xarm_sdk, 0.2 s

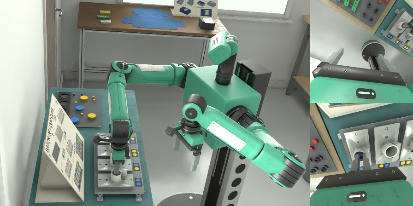R 602 105 93, 0 0 -100, -33 -94 0, 11. L 474 381 336, 0 0 -100, 0 -100 0, 110. Camera 1174 1302 1228, -44 -74 -51, -89 45 12
right.set_servo_cartesian([602.3, 105.1, 93.1, 179.8, -0.1, -19.2])
right.set_gripper_position(86)
left.set_servo_cartesian([473.9, 380.9, 336.3, 180.0, 0.1, 0.0])
left.set_gripper_position(850)

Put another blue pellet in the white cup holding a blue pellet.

right.set_servo_cartesian([602.5, 104.5, 93.1, 179.8, -0.1, -19.2])
right.set_gripper_position(1)
left.set_servo_cartesian([474.1, 380.5, 336.3, 180.1, 0.0, 0.0])
